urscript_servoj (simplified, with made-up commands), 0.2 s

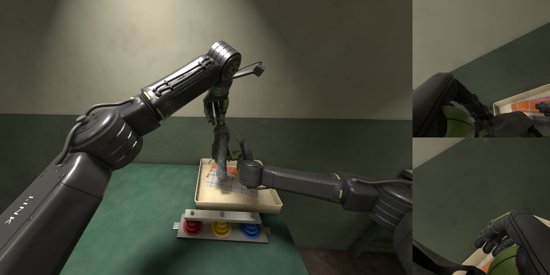R joints 91 34 -95 104 -160 73 -18, 643 -91 965, 72 53 -45, 59 -80 0, 32, tips 15 23 124, 21 70 125, 4 70 125, -12 71 122, -27 73 109. L joints 113 -2 -73 51 65 -95 62, 600 -33 1138, 5 -8 -100, -98 -20 -3, 0, tips 16 -40 125, 22 -51 126, 8 -51 125, -12 -47 122, -27 -49 110. Torso joints 308. Base. Camera 115 2 1309, 90 4 -44, 4 -100 0
right: servoj([1.5796, 0.5942, -1.6647, 1.8144, -2.8005, 1.2731, -0.3113])
right: rq_move(170)
right: set_thumb([0.015, 0.023, 0.124])
right: set_index([0.021, 0.070, 0.125])
right: set_middle([0.004, 0.070, 0.125])
right: set_ring([-0.012, 0.071, 0.122])
right: set_little([-0.027, 0.073, 0.109])
left: servoj([1.9767, -0.0351, -1.2774, 0.8823, 1.1292, -1.6645, 1.0769])
left: rq_move(255)
left: set_thumb([0.016, -0.040, 0.125])
left: set_index([0.022, -0.051, 0.126])
left: set_middle([0.008, -0.051, 0.125])
left: set_ring([-0.012, -0.047, 0.122])
left: set_little([-0.027, -0.049, 0.110])
set_torso([0.308])
set_base([0.000, 0.000, 0.0000])

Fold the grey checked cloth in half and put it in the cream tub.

right: set_index([0.021, 0.071, 0.125])
left: set_thumb([0.020, -0.081, 0.100])
left: set_index([0.018, -0.025, 0.113])
left: set_middle([0.005, -0.038, 0.119])
left: set_ring([-0.012, -0.048, 0.122])
